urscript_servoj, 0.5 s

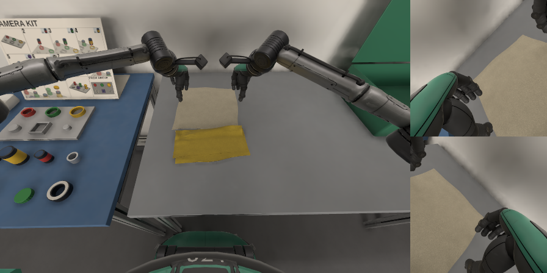R joints 77 39 -70 92 49 -70 43, 616 -122 105, -1 0 -100, 99 16 -1, 51, tips 15 14 124, 21 80 125, 4 80 125, -13 81 122, -27 83 110. L joints 95 35 -94 90 57 -61 56, 617 84 104, 0 2 -100, -99 15 0, 51, tips 15 -14 125, 21 -80 126, 4 -80 126, -13 -81 122, -28 -83 110. Torso joints 231. Base. Head 0 45. Camera 140 0 473, 59 0 -80, 0 -100 0
servoj([1.3415, 0.6747, -1.2147, 1.6062, 0.8636, -1.2140, 0.7562]) # right
rq_move(118) # right
set_thumb([0.015, 0.014, 0.124]) # right
set_index([0.021, 0.080, 0.125]) # right
set_middle([0.004, 0.080, 0.125]) # right
set_ring([-0.013, 0.081, 0.122]) # right
set_little([-0.027, 0.083, 0.110]) # right
servoj([1.6566, 0.6093, -1.6367, 1.5738, 0.9936, -1.0713, 0.9712]) # left
rq_move(119) # left
set_thumb([0.015, -0.014, 0.125]) # left
set_index([0.021, -0.080, 0.126]) # left
set_middle([0.004, -0.080, 0.126]) # left
set_ring([-0.013, -0.081, 0.122]) # left
set_little([-0.028, -0.083, 0.110]) # left
set_torso([0.231])
set_base([0.000, 0.000, 0.0000])
set_head([0.0007, 0.7940])

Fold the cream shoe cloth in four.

servoj([1.3284, 0.6185, -1.2267, 1.5152, 0.8359, -1.1768, 0.7492]) # right
rq_move(106) # right
set_thumb([0.015, 0.011, 0.124]) # right
set_index([0.021, 0.083, 0.125]) # right
set_middle([0.004, 0.083, 0.125]) # right
set_ring([-0.013, 0.083, 0.122]) # right
set_little([-0.027, 0.085, 0.110]) # right
servoj([1.6243, 0.5706, -1.6376, 1.4703, 0.9958, -1.0115, 0.9112]) # left
rq_move(110) # left
set_thumb([0.015, -0.011, 0.125]) # left
set_index([0.021, -0.082, 0.126]) # left
set_middle([0.004, -0.082, 0.126]) # left
set_ring([-0.013, -0.083, 0.122]) # left
set_little([-0.028, -0.085, 0.110]) # left
set_base([0.000, 0.000, 0.0002])
set_head([0.0007, 0.7961])
